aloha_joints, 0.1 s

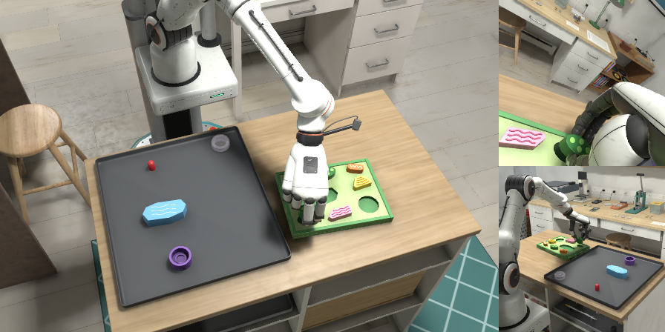R joints -21 34 82 -52 50 55, 746 187 940, 0 -1 -100, 92 -39 1, 25, tips 21 41 176, 34 88 178, 9 89 177, -15 61 79, -31 60 72. Torso joints 475. Base. Camera 1370 -208 2040, -58 21 -79, 33 94 0
[-0.369, 0.596, 1.439, -0.902, 0.872, 0.960, 0.19, 0.021, 0.041, 0.176, 0.034, 0.088, 0.178, 0.009, 0.089, 0.177, -0.015, 0.061, 0.079, -0.031, 0.060, 0.072, 0.475, 0.000, 0.000, 0.000]

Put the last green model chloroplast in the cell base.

[-0.367, 0.595, 1.441, -0.899, 0.863, 0.954, 0.08, 0.022, 0.051, 0.174, 0.033, 0.082, 0.176, 0.009, 0.084, 0.176, -0.015, 0.062, 0.079, -0.031, 0.060, 0.072, 0.475, 0.000, 0.000, 0.000]
